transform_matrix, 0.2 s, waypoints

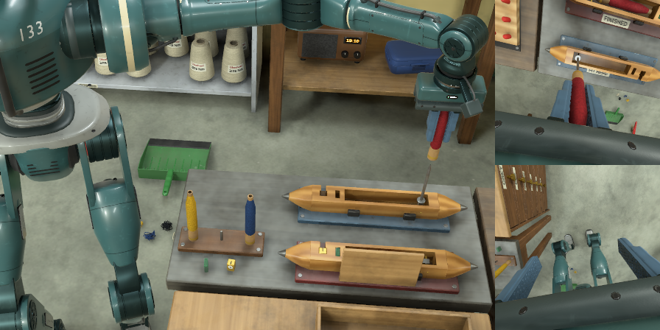R 410 -72 322, 0 0 -100, 0 -100 0, 110. L 299 741 220, -1 1 -100, -28 -96 0, 18. Base. Camera 1151 209 1083, -69 15 -71, 20 98 0
right matrix: 1.000 0.000 0.000 0.410 0.000 -1.000 0.001 -0.072 0.000 -0.001 -1.000 0.322; gripper: 0.110
left matrix: 0.959 -0.284 -0.009 0.299 -0.284 -0.959 0.006 0.741 -0.010 -0.003 -1.000 0.220; gripper: 0.018
base: 0.000 0.000 0.000

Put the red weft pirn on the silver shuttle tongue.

right matrix: 1.000 -0.001 0.000 0.410 -0.001 -1.000 0.001 -0.072 0.000 -0.001 -1.000 0.322
left matrix: 0.959 -0.283 -0.015 0.300 -0.283 -0.959 0.009 0.742 -0.017 -0.004 -1.000 0.193; gripper: 0.000
base: 0.000 0.000 -0.001
